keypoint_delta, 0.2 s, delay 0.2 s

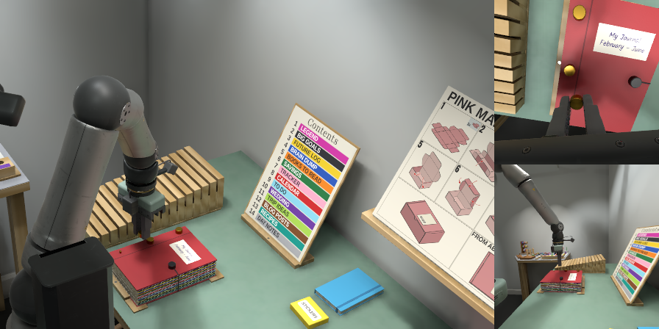R -176 1170 1489, 0 100 0, 76 0 -65, 17. Camera 1282, 3 54 84, 100 -6 0

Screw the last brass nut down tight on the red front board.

R452508486499500480503499520
